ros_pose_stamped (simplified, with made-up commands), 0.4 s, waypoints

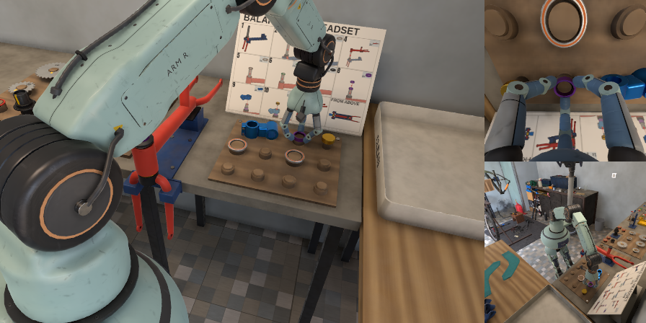R 591 -154 27, 1 0 -100, 37 93 0, 30, tips 0 -23 146, 19 11 146, -21 12 146. Base. Camera -195 -296 598, 70 28 -66, 40 -92 4
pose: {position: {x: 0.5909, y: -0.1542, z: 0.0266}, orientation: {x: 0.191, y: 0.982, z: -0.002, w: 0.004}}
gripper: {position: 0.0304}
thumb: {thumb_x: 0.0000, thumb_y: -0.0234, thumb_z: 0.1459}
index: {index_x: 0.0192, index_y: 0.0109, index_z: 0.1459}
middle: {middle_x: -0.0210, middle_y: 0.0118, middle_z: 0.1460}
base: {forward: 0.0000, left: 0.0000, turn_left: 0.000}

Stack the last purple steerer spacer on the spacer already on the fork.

pose: {position: {x: 0.5431, y: -0.1149, z: 0.1154}, orientation: {x: 0.191, y: 0.982, z: -0.002, w: 0.004}}
gripper: {position: 0.0154}
thumb: {thumb_x: 0.0000, thumb_y: -0.0139, thumb_z: 0.1422}
index: {index_x: 0.0074, index_y: 0.0038, index_z: 0.1405}
middle: {middle_x: -0.0092, middle_y: 0.0050, middle_z: 0.1408}
